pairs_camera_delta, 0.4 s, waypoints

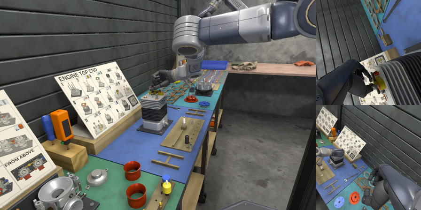R 272 -452 1077, 2 98 20, -100 1 8, 12, tips 17 28 106, 18 66 108, 7 44 74, -10 41 66, -21 39 59. L -33 -88 921, -86 51 -4, 25 35 -90, 8, tips 15 -31 124, 15 -63 126, 6 -43 75, -10 -40 66, -21 -39 59. Base. Camera 457, -4 -93 -37

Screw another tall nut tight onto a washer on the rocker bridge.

R: position x=+0 y=+1 z=+1 rotation rx=+0.4 ry=+0.4 rz=-0.2 grip=+1 thumb thumb_x=+1 thumb_y=-1 thumb_z=+0 index index_x=-1 index_y=+1 index_z=+0 middle middle_x=+0 middle_y=+0 middle_z=+0 ring ring_x=+0 ring_y=+0 ring_z=+0 little little_x=+0 little_y=+0 little_z=+0 | L: rotation rx=+0.0 ry=+0.0 rz=-0.1 grip=-3 thumb thumb_x=+0 thumb_y=-3 thumb_z=+0 index index_x=+0 index_y=+4 index_z=+0 middle middle_x=+0 middle_y=+0 middle_z=-1 little little_x=+0 little_y=+0 little_z=+0 | base forward=+0 left=+0 turn_left=+0.0
